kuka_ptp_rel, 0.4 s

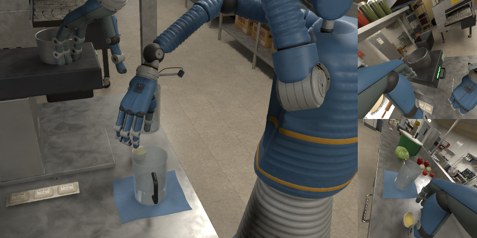R joints 107 -11 62 71 -44 -33 -37, 575 331 112, 7 1 -100, -9 100 0, 88, tips 27 18 198, 37 132 200, 7 132 200, -22 133 194. L joints 156 -15 -54 102 -116 60 109, 605 517 477, 0 0 -100, -100 0 0, 154, tips 26 17 196, 37 -167 198, 7 -168 200, -22 -169 194. Torso joints 338. Camera -98 1353 923, 38 -77 -52, -89 -46 2

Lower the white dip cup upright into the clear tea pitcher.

R: PTP_REL {A1 -2.13, A2 -0.54, A3 -1.52, A4 -0.36, A5 -0.55, A6 1.88, A7 -0.67}
R: GRIP(78.9)
R: SET_thumb({thumb_x -0.1, thumb_y 5.4, thumb_z 0.0})
R: SET_index({index_x -0.1, index_y -4.7, index_z 0.0})
R: SET_middle({middle_x -0.2, middle_y -5.4, middle_z 0.0})
R: SET_ring({ring_x 0.0, ring_y -4.8, ring_z 0.0})
